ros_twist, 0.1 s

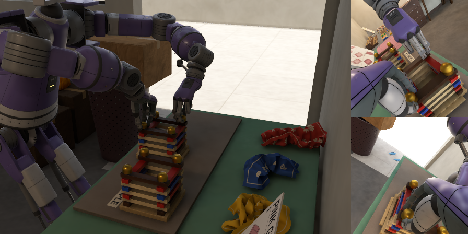R 416 -26 137, 0 -1 -100, 12 99 -1, 17, tips 15 32 124, 25 63 125, 6 64 125, -10 42 56. L 515 78 137, 0 0 -100, 12 99 0, 17, tips 17 -31 124, 24 -63 126, 6 -63 125, -10 -41 57. Base. Camera 922 -1007 634, -34 85 -39, 93 37 1

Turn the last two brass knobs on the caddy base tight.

right_twist: {linear: {x: -0.008, y: -0.002, z: 0.000}, angular: {x: 0.00, y: 0.00, z: -1.03}}
right_gripper: {position: 0.003}
right_thumb: {thumb_x: 0.000, thumb_y: 0.000, thumb_z: 0.000}
right_index: {index_x: 0.000, index_y: 0.000, index_z: 0.000}
right_middle: {middle_x: 0.000, middle_y: 0.000, middle_z: 0.000}
right_ring: {ring_x: 0.000, ring_y: 0.000, ring_z: 0.000}
left_twist: {linear: {x: -0.002, y: -0.006, z: -0.001}, angular: {x: -0.02, y: 0.00, z: -1.08}}
left_gripper: {position: 0.002}
left_thumb: {thumb_x: 0.000, thumb_y: 0.000, thumb_z: 0.000}
left_index: {index_x: 0.000, index_y: 0.000, index_z: 0.000}
left_middle: {middle_x: 0.000, middle_y: 0.000, middle_z: 0.000}
left_ring: {ring_x: 0.000, ring_y: 0.000, ring_z: 0.000}
cmd_vel: {linear: {x: 0.000, y: 0.000}, angular: {z: 0.00}}
